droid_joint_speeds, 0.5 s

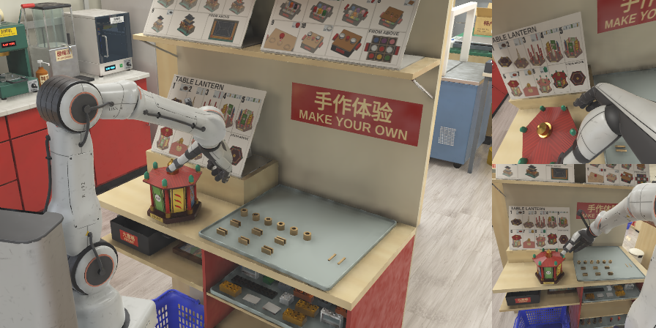R joints 27 -3 120 36 47 -16, 596 -80 183, 23 66 -71, 78 -56 -27, 136, tips 22 -16 175, 30 142 179, 5 150 178, -17 150 173, -40 147 146. Torso joints 453. Base. Camera -814 -572 831, 90 21 -39, 22 -97 0

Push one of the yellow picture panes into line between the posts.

[-0.03, -0.20, 0.45, 1.32, -0.68, -1.03, 0.00, 0.000, 0.000, 0.000, 0.000, 0.000, 0.000, 0.000, 0.000, 0.000, 0.000, 0.000, 0.000, 0.000, 0.000, 0.000, 0.000, 0.000, 0.000, 0.000]
